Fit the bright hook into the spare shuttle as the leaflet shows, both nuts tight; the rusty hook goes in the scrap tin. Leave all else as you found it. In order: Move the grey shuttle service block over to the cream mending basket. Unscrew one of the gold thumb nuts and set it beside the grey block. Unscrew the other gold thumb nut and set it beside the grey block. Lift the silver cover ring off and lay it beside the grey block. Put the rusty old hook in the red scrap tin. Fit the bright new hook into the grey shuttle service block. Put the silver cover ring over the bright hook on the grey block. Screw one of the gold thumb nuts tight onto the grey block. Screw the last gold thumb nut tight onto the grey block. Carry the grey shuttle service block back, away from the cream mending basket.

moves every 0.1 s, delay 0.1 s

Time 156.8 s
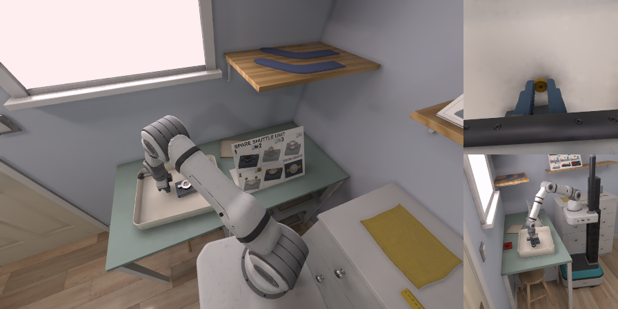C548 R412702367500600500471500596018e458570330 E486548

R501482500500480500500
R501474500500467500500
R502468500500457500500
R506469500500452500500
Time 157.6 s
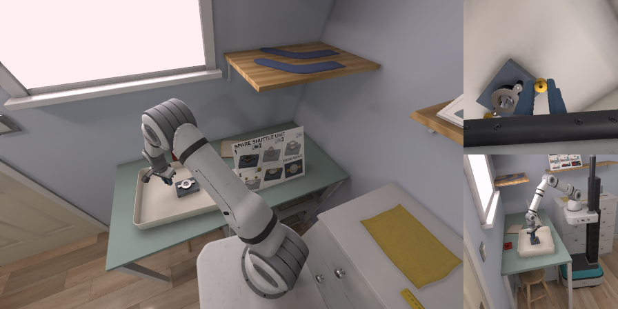C548 R419685367500600500404500526018e465556327 E486548

R529501500500459500500
R519504499500470500500
R508506500500480500500
R502505500500490500500
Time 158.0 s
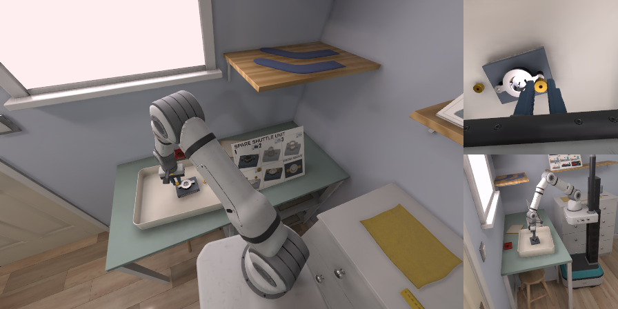C548 R429686367500600500404500474018e470552329 E486548

hold
R500500500
hold
hold
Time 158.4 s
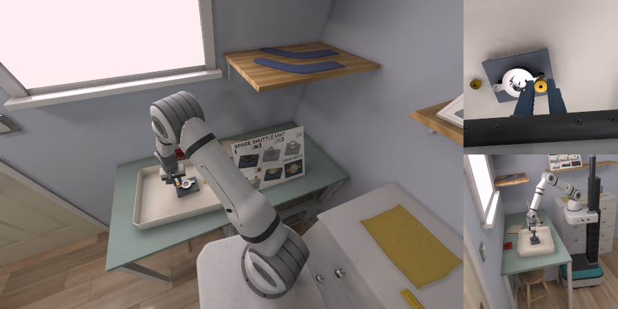C548 R429687367500600500404500471018e470553329 E486548

hold
R500502500
R499504500
R499505500
R500504500
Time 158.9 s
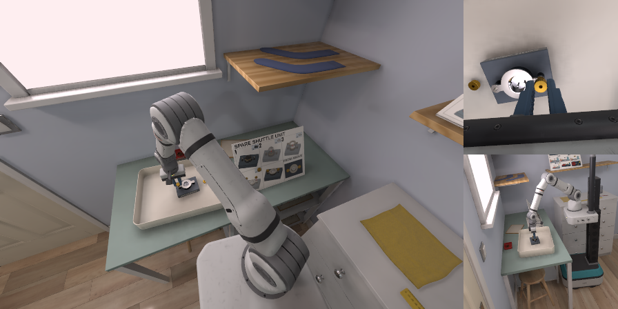C548 R428688367500600500404500471018e470553329 E486548

R501504500
R501504500
R500504500
R500500500
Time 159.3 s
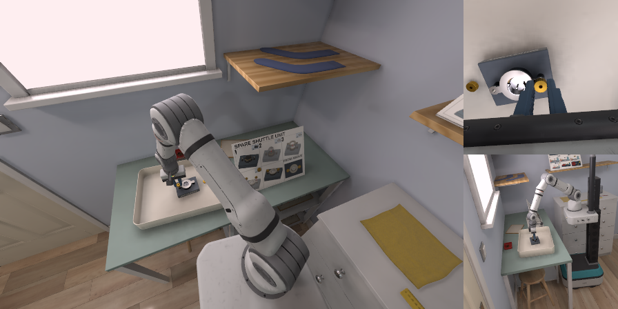C548 R429690367500600500404500471018e469555330 E486548

hold
hold
hold
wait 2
R500500499501521500500
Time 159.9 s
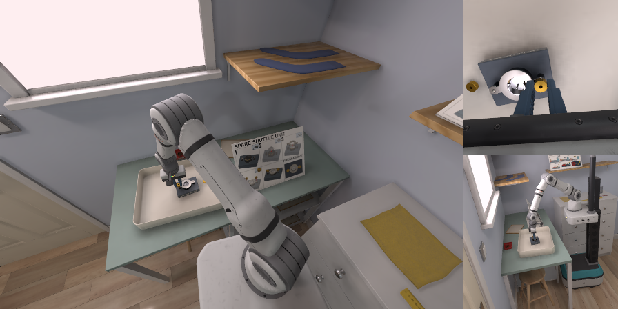C548 R429690367500600500404500471018e469555330 E486548

R500500499501543500500
R500500499500556500500
R500500499499557500500
R500500499499557500500
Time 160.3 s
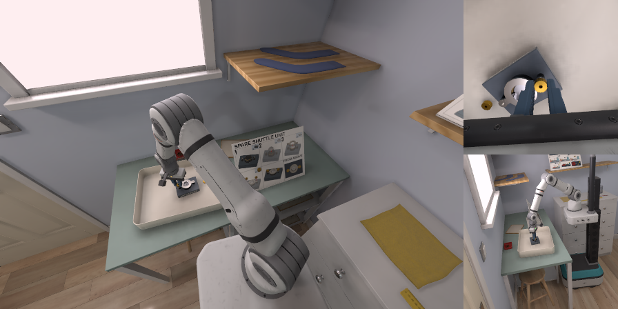C548 R429690367500600501404500527018e469554330 E486548

R500500499500557500500
R500500499500557500500
R500500499500557501500
R500500499500557501500
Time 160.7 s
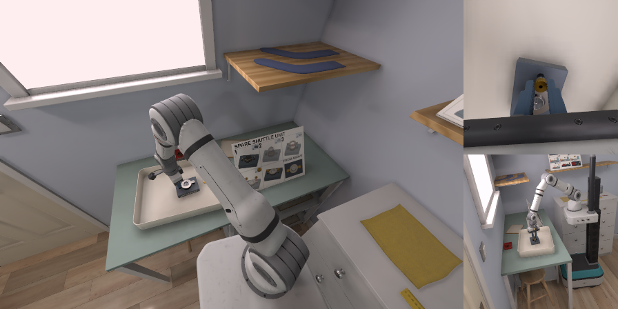C548 R429690367500600501443499582018e469555330 E486548

R500500499499557501500
R500500499499557500500
R500500499499557500500
R500500499500557500500
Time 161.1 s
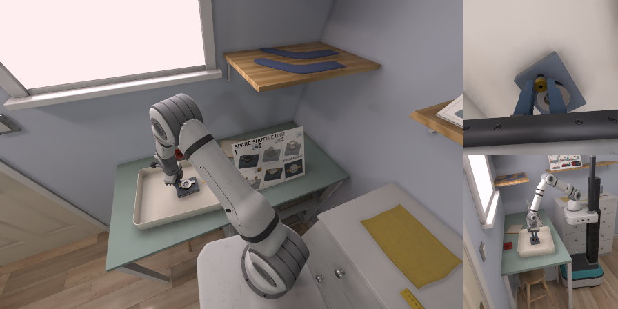C548 R429690367500600501518499598018e469555330 E486548

R500500499500557501500
R500500499500557501500
R500500499499557501500
R500500499499556501500
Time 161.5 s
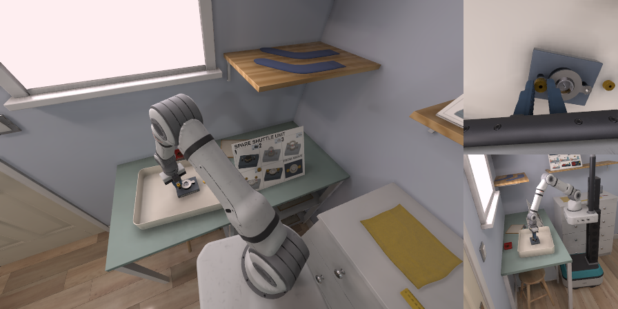C548 R429690367500600501583499556018e469555329 E486548

R500500499499556501500
R500500499500557500500
R500501499500557500500
R500501499500557501500
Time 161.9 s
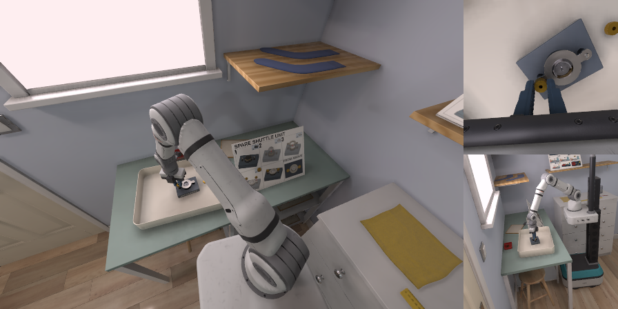C548 R429690367501600501598499481018e469555330 E486548

R500501499500557501500
R500501499500557501500
R500501499500557501500
R500501499500557501500
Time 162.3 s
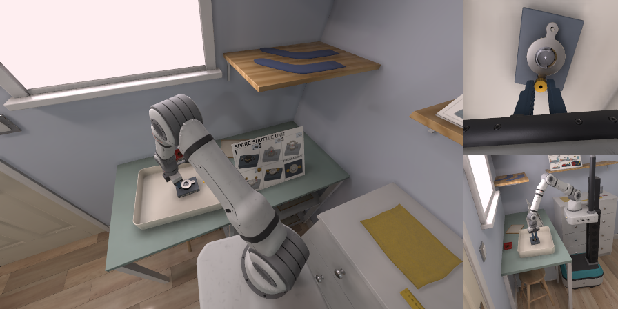C548 R429690367501600501556500417018e468555330 E486548

R500501499499557501500
R500501499499557500500
R500501499500553500510
R500501499500535500507
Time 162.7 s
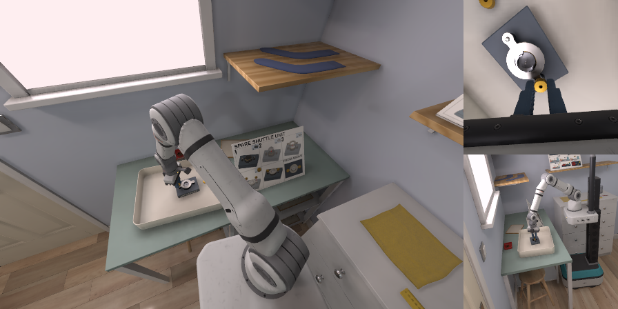C548 R428690367500600500471501404018e468555330 E486548

hold
hold
R500499500500500500500
hold
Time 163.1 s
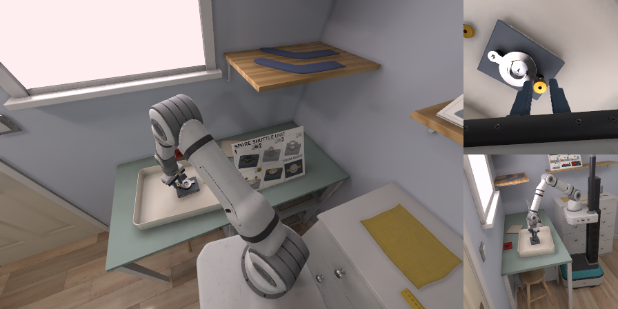C548 R429690367500600501451501413025e469555330 E486548

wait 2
R500500500500477500500
R500500500500453500500
R500500500500441500500
R501500500500440500500
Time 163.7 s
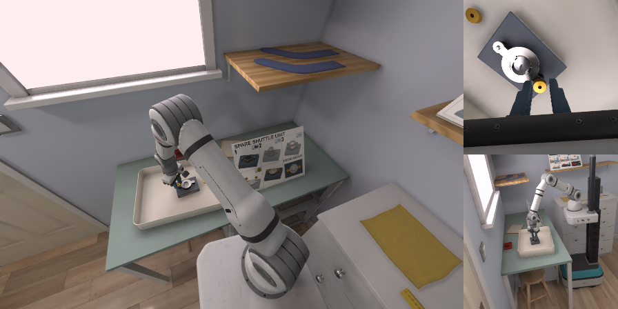C548 R428690367500600501479501402025e468555330 E486548

R501500500500440500500
R500499500500440500500
R499499500500440500500
R500500500500440500500
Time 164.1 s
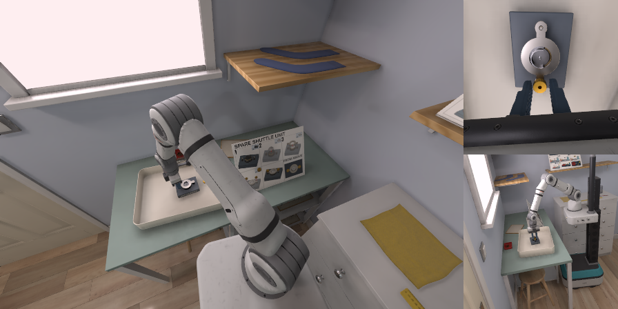C548 R429690367500600500558500419025e469555330 E486548

R500500500500440500500
R500500500500440500500
R500499500500439500500
R500500500500439500500
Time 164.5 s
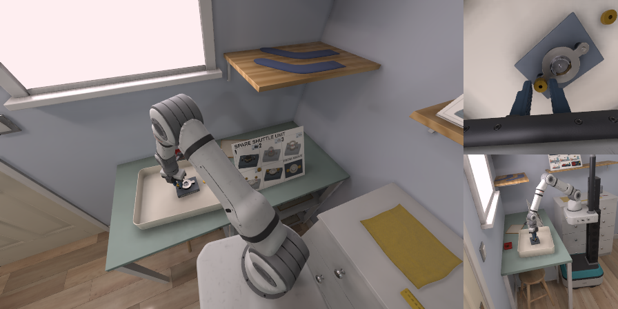C548 R428690367500600500600500499025e469555330 E486548

R500500500500440500500
R500500500501440500500
R501499500501440500500
R501499499500440500500
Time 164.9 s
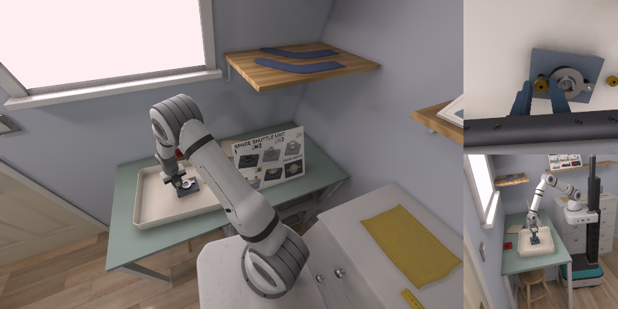C548 R429690367500600500575500566025e469555330 E486548

R500500500500440500500
R500500500500440500500
R500500500501440500500
R500499500501440500500
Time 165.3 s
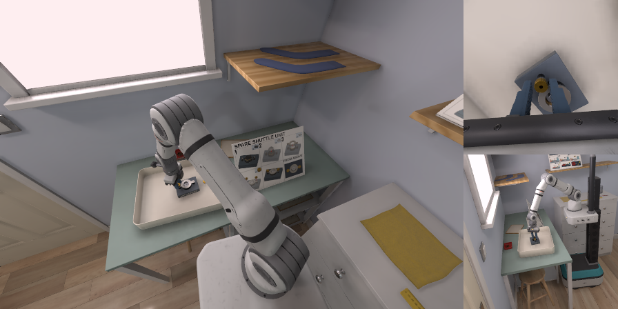C548 R429690367500600500501500600025e469555330 E486548

R500500500501439500500
R500500500500440500500
R500500500500440500500
R500500500501440500500
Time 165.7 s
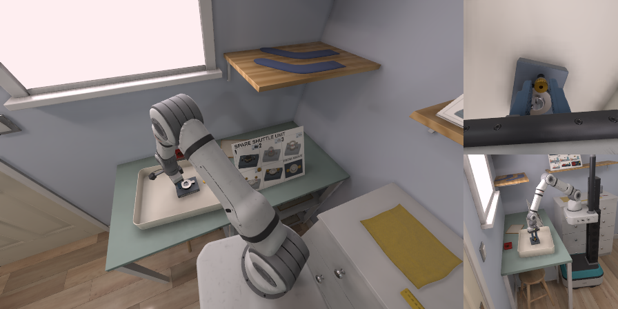C548 R429690367500600500427500568025e469555330 E486548

R500500500501440500500
R500499500500443500500
R500499500500463500500
R501500500500485500500
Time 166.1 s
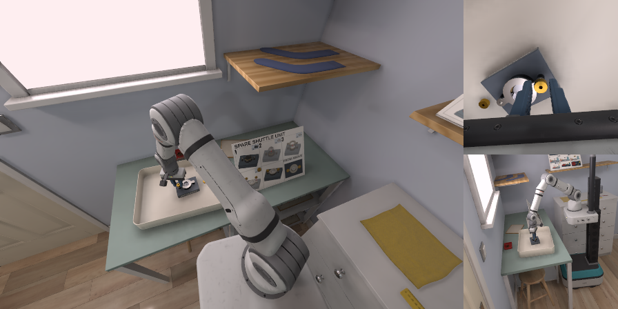C548 R429690367500600500400500492025e469555330 E486548

hold
R500500500500500500488
hold
hold
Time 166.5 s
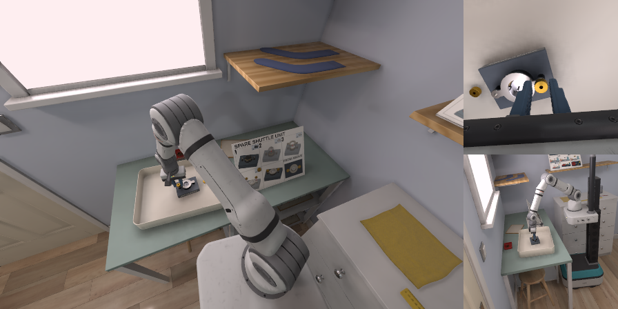C548 R429690367500600500402500479025e469555330 E486548

hold
hold
hold
R500500500500523500493
R500500500500546500504
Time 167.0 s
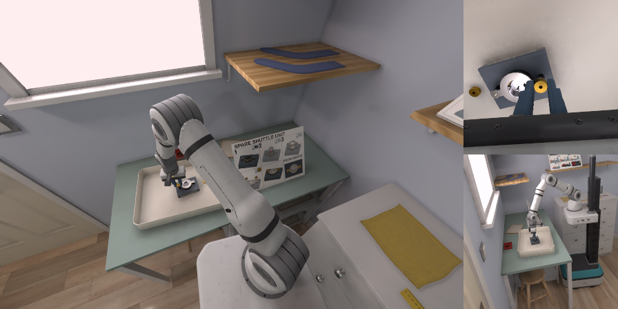C548 R429690367500600500402500479019e469555330 E486548

R500500500500559500500
R501500500500560500500
R501500500500560500500
R501500499500560500500
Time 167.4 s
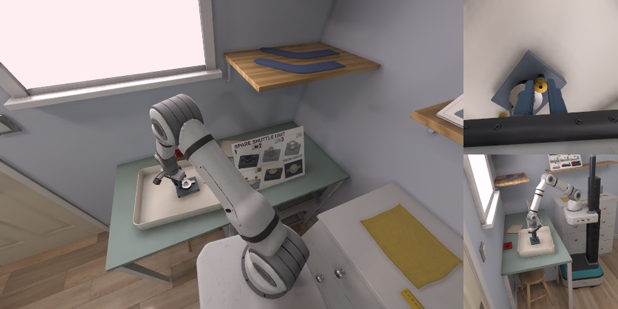C548 R429690367500600500412500548019e469555330 E486548

R501500499499560500500
R501500499499561500500
R501500499499561500500
R501500499500560500500
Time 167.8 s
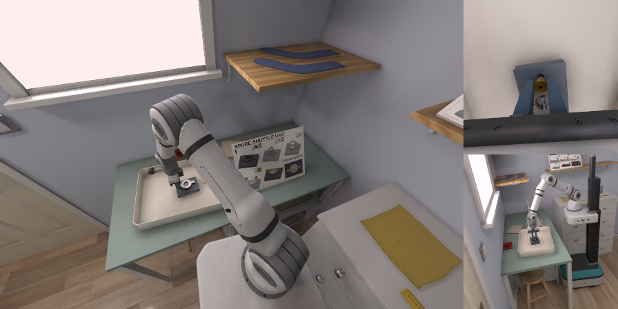C548 R429690367500600500477500597019e469555330 E486548

R501500499499560500500
R501500499499560500500
R501500499499560500500
R501500499499560500500
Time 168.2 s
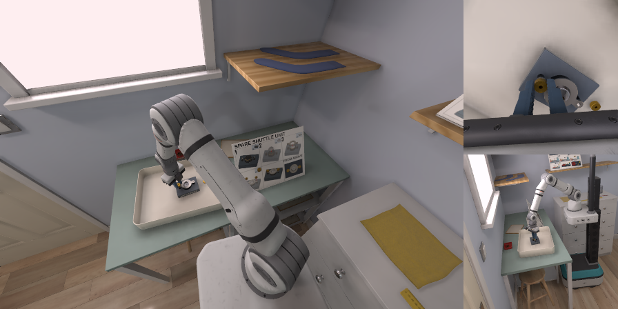C548 R429690367500600500557500582019e469555330 E486548

R500500499499560500500
R500500499499560500500
R500500499500560500500
R500499499500561500500
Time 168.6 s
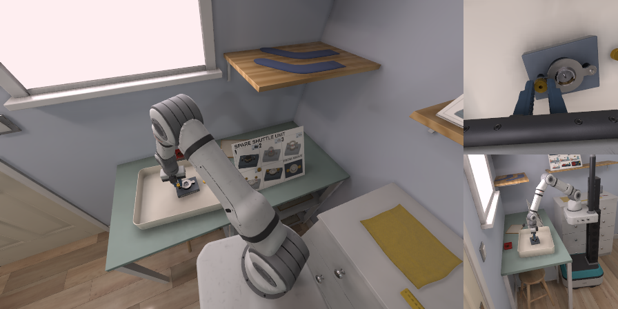C548 R429690367500600500599500514018e469555330 E486548

R500500499500561500500
R500500499499560500500
R500500499499560501500
R500499499500560501500
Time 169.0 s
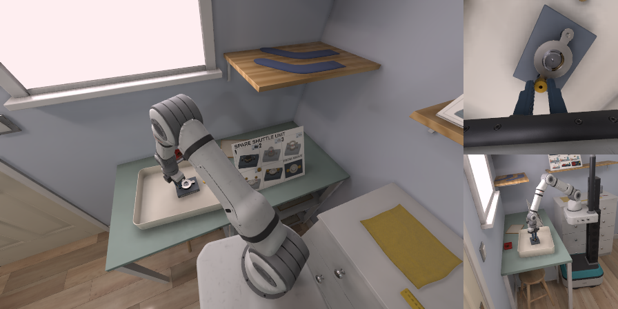C548 R429690367500600500576500435018e469555330 E486548

R500499499500560500500
R500500499500560500500
R500499499499560500500
R500499499499556500510
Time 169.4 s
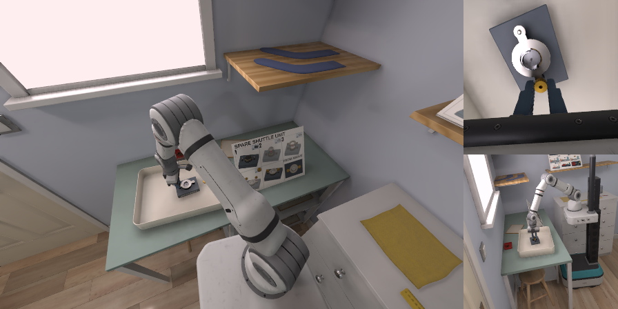C548 R429690367500600501503501400018e469555330 E486548

R500499499500537500506
R500499499500516500500
R500500500
hold
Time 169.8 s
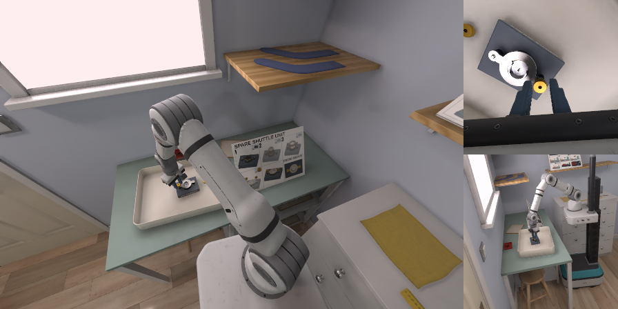C548 R429690367500600500451500413024e469555330 E486548

hold
hold
R500500500500476500500
R500500500500453500500
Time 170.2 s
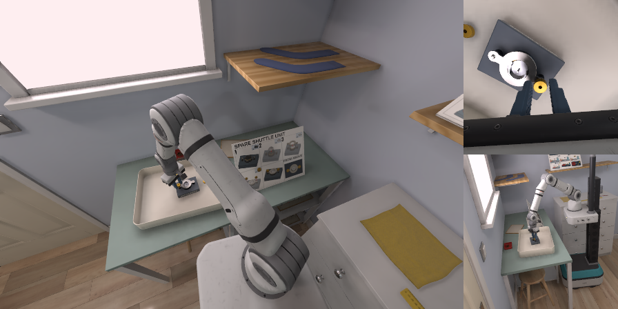C548 R429690367500600500453500412024e469555330 E486548

R501500500501441500500
R501499500501440500500
R500499500500440500500
R499500500500440500500
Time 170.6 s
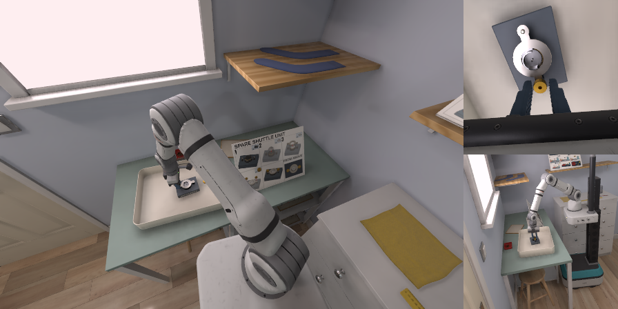C548 R429690367500600501531501405024e469555330 E486548

R500500500500440500500
R501500500500440500500
R500499500500440500500
R500500500500440500500
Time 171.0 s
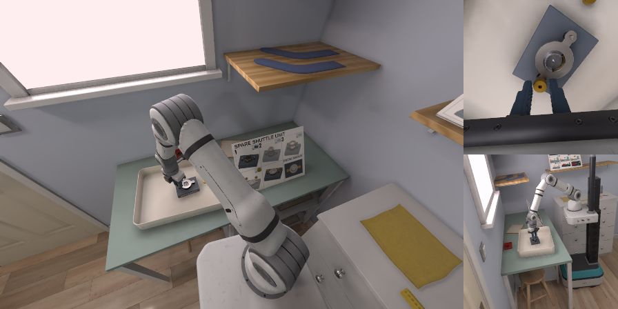C548 R429690367500600500591500459024e469555330 E486548

R500500500500440500500
R500500500501440500500
R500500500501439500500
R500500499500439500500
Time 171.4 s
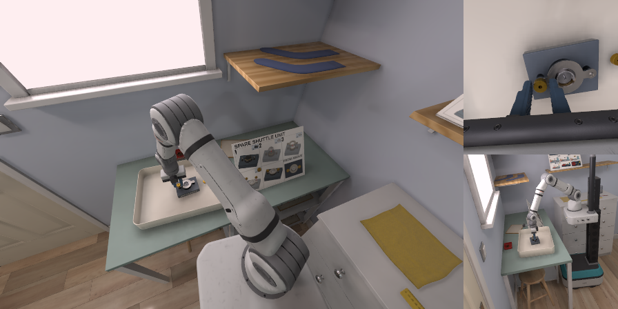C548 R429690367500600500592500540024e469555330 E486548

R500499500500440500500
R500499500501440500500
R500499500501440500500
R500500499501440499500
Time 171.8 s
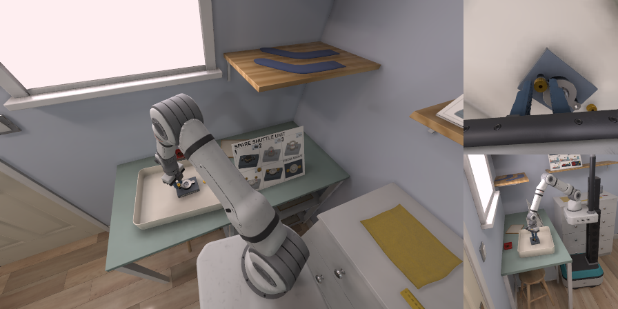C548 R429690367499600500521500598024e469555330 E486548

R500500500500440499500
R500500500500440500500
R500500500500440500500
R501500500500440500500
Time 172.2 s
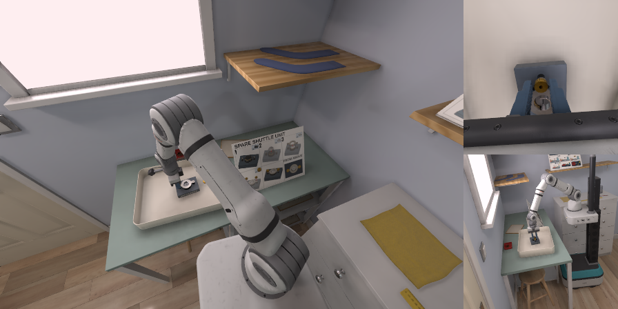C548 R429690367500600500451500587024e469555330 E486548

R500500500501440500500
R500500500501440500500
R500499500500439500500
R500499500500443500500
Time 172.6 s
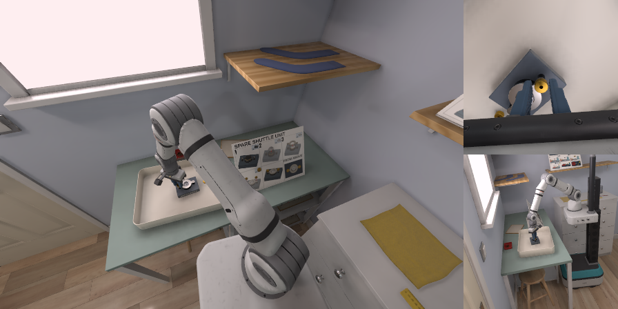C548 R429690367500600500401500511024e469555330 E486548

R500500500500463500500
hold
hold
R500500500500500500488
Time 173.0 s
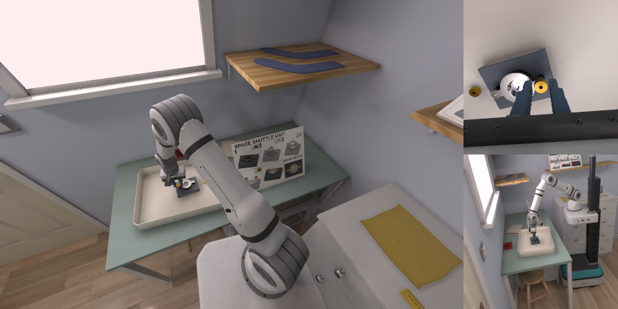C548 R429690367500600500402500479024e469555330 E486548

hold
hold
hold
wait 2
R500499500500523500493
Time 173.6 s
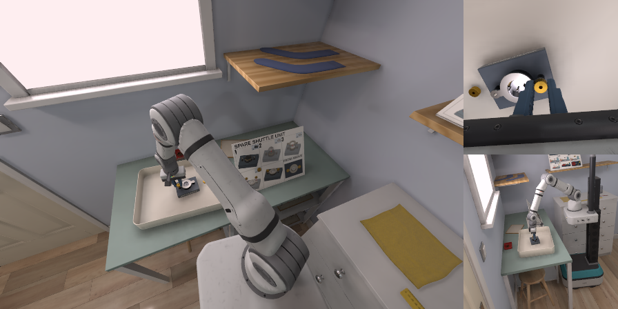C548 R429690367500600500402500479019e469555330 E486548

R500499500500546500500
R500499500500559500500
R501499500500560500500
R501499500500561500500
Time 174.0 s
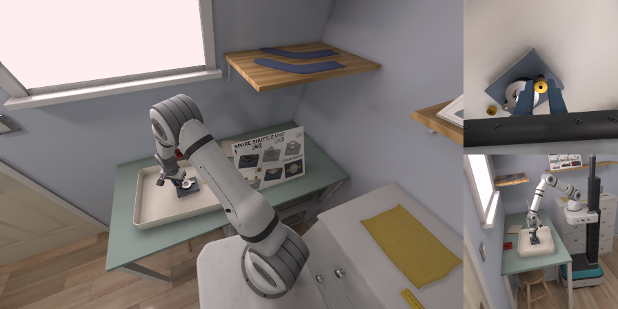C548 R429690367500600500404500528019e469555330 E486548

R501499500500560500500
R501499500500560501500
R501499500500560501500
R501499500499561500500
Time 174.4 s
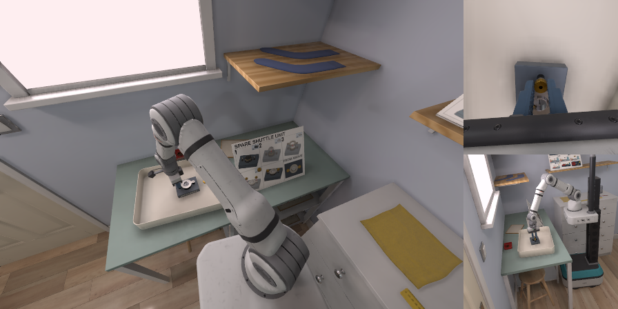C548 R429690367500600500457500590019e469555330 E486548

R501499500499560500500
R501499499499560500500
R501499499499560500500
R501499499499560500500
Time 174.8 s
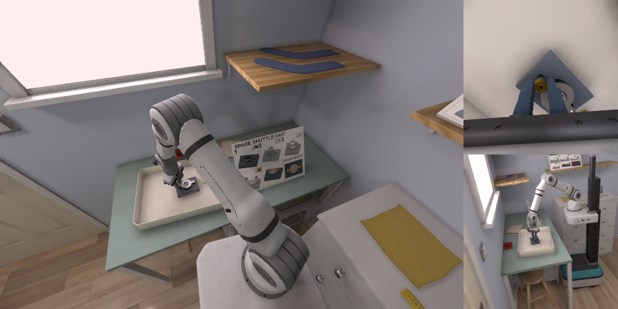C548 R429690367499600500538500593019e469555330 E486548

R501499499499560500500
R501499499499560500500
R501499499499561500500
R501499499499561500500
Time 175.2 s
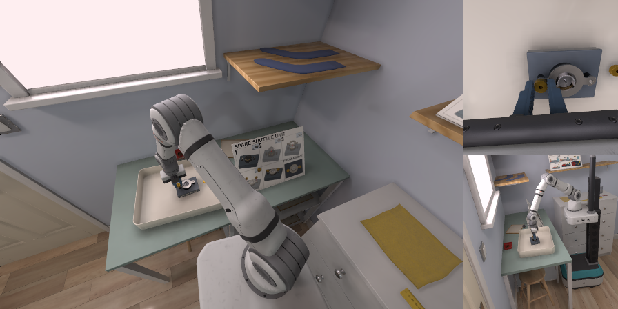C548 R429690367500600501594500534019e469555330 E486548

R501499499499560500500
R500499499500560500500
R500499499500560500500
R500499499500560500500
